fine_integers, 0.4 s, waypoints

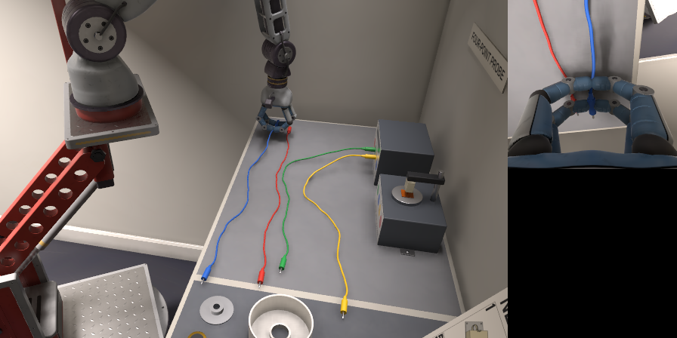R 654 38 27, 0 0 -100, -78 63 0, 0, tips 19 -7 130, 18 6 130, -18 9 129, -18 -12 129. Base. Camera 172 -1034 675, 30 77 -56, 94 -35 1
65360,3772,2650,13561,-28285,2,0,1899,-671,12983,1842,615,12997,-1842,917,12867,-1842,-1154,12865,0,0,0

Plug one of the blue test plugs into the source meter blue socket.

67306,-1783,10467,6388,-30708,-256,0,1808,1113,11496,1842,-2181,10595,-1842,-1677,10965,-1842,1472,10877,0,2,1
